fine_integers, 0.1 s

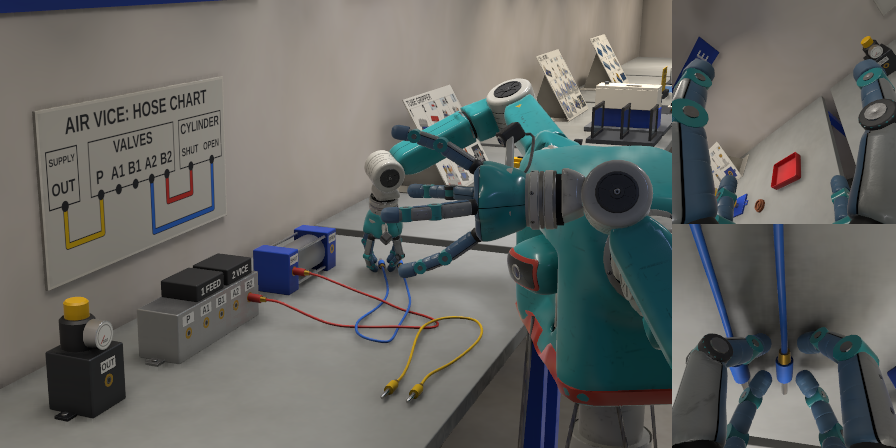R 325 -621 17, 0 -24 -97, 72 -68 17, 33, tips 0 -23 123, 23 0 123, 0 24 123, -24 0 123. L 356 420 385, 97 -25 -7, -25 -97 -4, 126, tips 0 73 123, 73 0 123, 0 -73 123, -73 0 123. Base. Camera 434 1466 623, -1 -97 -24, -100 1 0
32451,-62071,1659,26852,11337,-1410,3301,0,-2289,12312,2333,0,12316,0,2352,12302,-2371,0,12283,35563,41976,38461,21764,-3235,20387,12610,0,7273,12311,7280,0,12308,0,-7279,12308,-7280,0,12308,0,0,0

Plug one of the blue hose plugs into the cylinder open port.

32481,-62173,1348,26831,11329,-1437,2382,0,-1789,12312,1833,0,12317,0,1852,12302,-1971,0,12283,35560,41936,38494,21763,-3241,20393,12610,0,7274,12311,7281,0,12307,0,-7282,12307,-7282,0,12307,4,-1,0
